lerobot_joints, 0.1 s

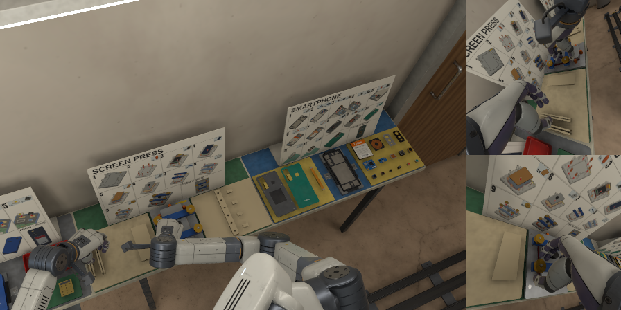R joints 37 0 -69 95 -3 -110 89, 467 61 64, 0 0 -100, 91 -42 0, 38, tips 15 20 124, 24 73 125, 6 73 125, -10 41 65, -22 39 58. L joints 26 64 -37 110 80 -57 -25, 479 265 118, 0 0 -100, -57 82 0, 26, tips 15 -26 124, 24 -68 125, 7 -67 125, -10 -41 66, -21 -39 59. Torso joints 814. Base. Camera -12 158 1404, 44 -27 -86, -40 -91 8
{"right_j1.pos": 36.7, "right_j2.pos": 0.1, "right_j3.pos": -69.1, "right_j4.pos": 95.0, "right_j5.pos": -3.1, "right_j6.pos": -109.6, "right_j7.pos": 88.6, "right_grip.pos": 39, "right_thumb_x.pos": 15.0, "right_thumb_y.pos": 20.4, "right_thumb_z.pos": 124.2, "right_index_x.pos": 23.6, "right_index_y.pos": 73.0, "right_index_z.pos": 125.4, "right_middle_x.pos": 5.9, "right_middle_y.pos": 73.3, "right_middle_z.pos": 125.2, "right_ring_x.pos": -9.6, "right_ring_y.pos": 40.7, "right_ring_z.pos": 65.3, "right_little_x.pos": -21.6, "right_little_y.pos": 39.4, "right_little_z.pos": 58.4, "left_j1.pos": 26.3, "left_j2.pos": 63.5, "left_j3.pos": -36.8, "left_j4.pos": 110.2, "left_j5.pos": 80.1, "left_j6.pos": -57.0, "left_j7.pos": -25.1, "left_grip.pos": 27, "left_thumb_x.pos": 14.6, "left_thumb_y.pos": -26.2, "left_thumb_z.pos": 124.4, "left_index_x.pos": 23.8, "left_index_y.pos": -67.6, "left_index_z.pos": 125.3, "left_middle_x.pos": 6.7, "left_middle_y.pos": -67.4, "left_middle_z.pos": 124.8, "left_ring_x.pos": -10.3, "left_ring_y.pos": -40.6, "left_ring_z.pos": 65.6, "left_little_x.pos": -21.2, "left_little_y.pos": -39.4, "left_little_z.pos": 59.3, "t1.pos": 813.6, "forward.pos": 0.0, "left.pos": 0.0, "turn_left.pos": 0.0}

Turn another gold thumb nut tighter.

{"right_j1.pos": 37.6, "right_j2.pos": 1.3, "right_j3.pos": -69.0, "right_j4.pos": 97.0, "right_j5.pos": -1.7, "right_j6.pos": -108.4, "right_j7.pos": 85.4, "right_grip.pos": 39, "right_thumb_x.pos": 15.3, "right_thumb_y.pos": 19.9, "right_thumb_z.pos": 124.2, "right_index_x.pos": 23.6, "right_index_y.pos": 72.9, "right_index_z.pos": 125.4, "right_middle_x.pos": 6.0, "right_middle_y.pos": 73.6, "right_middle_z.pos": 125.2, "right_ring_x.pos": -9.7, "right_ring_y.pos": 40.6, "right_ring_z.pos": 65.3, "right_little_x.pos": -21.5, "right_little_y.pos": 39.4, "right_little_z.pos": 59.6, "left_j1.pos": 26.4, "left_j2.pos": 63.5, "left_j3.pos": -36.8, "left_j4.pos": 110.3, "left_j5.pos": 80.1, "left_j6.pos": -57.1, "left_j7.pos": -25.0, "left_grip.pos": 27, "left_thumb_x.pos": 14.7, "left_thumb_y.pos": -26.3, "left_thumb_z.pos": 124.4, "left_index_x.pos": 23.7, "left_index_y.pos": -67.6, "left_index_z.pos": 125.3, "left_middle_x.pos": 6.8, "left_middle_y.pos": -67.1, "left_middle_z.pos": 124.8, "left_ring_x.pos": -10.3, "left_ring_y.pos": -40.6, "left_ring_z.pos": 65.4, "left_little_x.pos": -20.9, "left_little_y.pos": -39.5, "left_little_z.pos": 59.4, "t1.pos": 813.6, "forward.pos": 0.0, "left.pos": -0.1, "turn_left.pos": 0.0}
